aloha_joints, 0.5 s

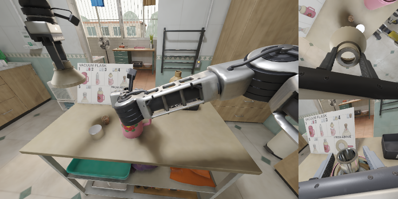R joints 106 -1 -107 102 24 -75 -73, 501 145 232, 91 33 -27, 34 -94 0, 70. L joints 141 42 -130 62 122 -105 129, 478 374 352, 0 0 -100, -88 -47 0, 53. Torso joints 350. Base. Head 6 33. Camera 129 10 444, 83 9 -55, 11 -99 0
[2.460, 0.739, -2.270, 1.085, 2.131, -1.837, 2.253, 0.48, 1.850, -0.023, -1.860, 1.788, 0.422, -1.308, -1.281, 0.63, 0.350, 0.000, 0.000, 0.000, 0.107, 0.579]

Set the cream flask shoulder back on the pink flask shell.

[2.468, 0.659, -2.255, 1.189, 2.211, -1.780, 2.415, 0.36, 1.904, 0.049, -1.823, 2.033, 0.452, -1.448, -1.241, 0.63, 0.351, 0.000, 0.000, 0.000, 0.108, 0.579]
